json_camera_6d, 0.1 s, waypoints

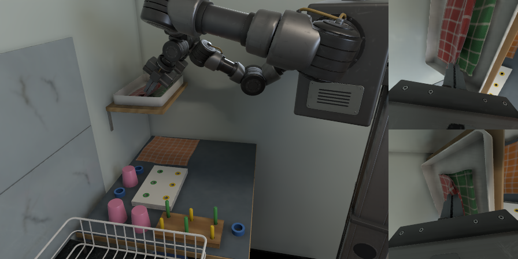R -139 -233 1230, -56 59 59, 77 63 11, 2. L -178 -152 1072, -55 58 60, 77 62 11, 2. Base. Camera 1531, -3 -90 -44
{"right": {"position": [-0.139, -0.233, 1.230], "rotation": [0.307, -0.512, 0.803, 0.770, 0.629, 0.107], "gripper": 0.002}, "left": {"position": [-0.178, -0.152, 1.072], "rotation": [0.307, -0.522, 0.796, 0.774, 0.623, 0.110], "gripper": 0.002}, "base": [0.000, 0.000, 0.000]}

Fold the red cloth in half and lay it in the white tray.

{"right": {"position": [-0.125, -0.222, 1.232], "rotation": [0.298, -0.521, 0.800, 0.819, 0.570, 0.067], "gripper": 0.000}, "left": {"position": [-0.166, -0.141, 1.073], "rotation": [0.298, -0.528, 0.795, 0.818, 0.571, 0.072], "gripper": 0.002}, "base": [0.000, 0.000, 0.000]}
